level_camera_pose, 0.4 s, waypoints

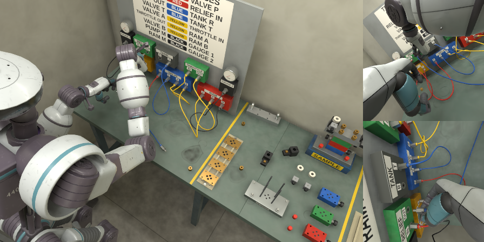R -207 1049 1199, -11 35 93, 30 90 -30, 1, tips 22 42 153, 24 72 154, 8 56 78. L -353 1123 1003, 24 90 35, -50 43 -75, 19, tips 24 -30 133, 25 -86 135, 9 -55 92. Base. Camera 2067, 1 80 59, 100 -2 0
R448762550489535593530590470001t500500500i500500500m500500500 L412781501524590535450543425019t500500500i500500500m500500500 B500500500

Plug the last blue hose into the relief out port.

R450763551489535593530591470000t504522492i504479491 Lm500500499
